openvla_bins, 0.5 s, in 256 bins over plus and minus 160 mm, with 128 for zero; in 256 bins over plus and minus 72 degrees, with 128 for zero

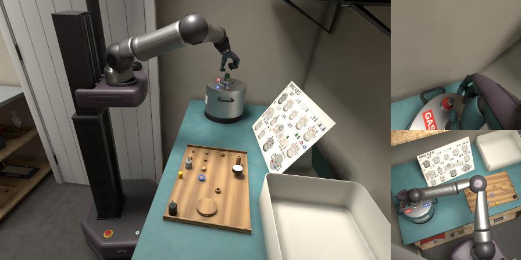R 183 -330 1296, -7 80 59, 84 -27 47, 21, tips 17 22 106, 17 72 108, 6 44 74, -10 40 66, -22 40 59. Base. Camera 1394, 4 -86 -51

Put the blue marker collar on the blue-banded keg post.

107 173 52 126 151 141 56 128 128 128 128 128 128 128 128 128 128 128 128 128 128 128 128 128 128
